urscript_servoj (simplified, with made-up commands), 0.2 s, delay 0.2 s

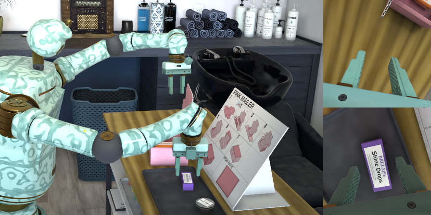R joints 95 25 -68 64 123 -119 -15, 643 -175 49, -1 16 -99, 100 4 0, 58. L joints 131 39 -108 68 -102 113 -81, 613 289 188, 4 -13 -99, -95 -33 1, 38. Torso joints 221. Base. Camera 525 -1578 741, 1 95 -32, 100 0 4
right: servoj([1.6495, 0.4369, -1.1951, 1.1097, 2.1426, -2.0841, -0.2586])
right: rq_move(121)
left: servoj([2.2784, 0.6871, -1.8821, 1.1894, -1.7881, 1.9711, -1.4086])
left: rq_move(166)
set_torso([0.221])
set_base([0.000, 0.000, 0.0000])

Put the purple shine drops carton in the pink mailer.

right: servoj([1.5944, 0.4381, -1.1878, 1.1185, 2.0752, -2.0262, -0.2943])
right: rq_move(135)
left: servoj([2.2788, 0.6877, -1.8819, 1.1904, -1.7880, 1.9712, -1.4081])
set_base([0.000, 0.000, 0.0001])
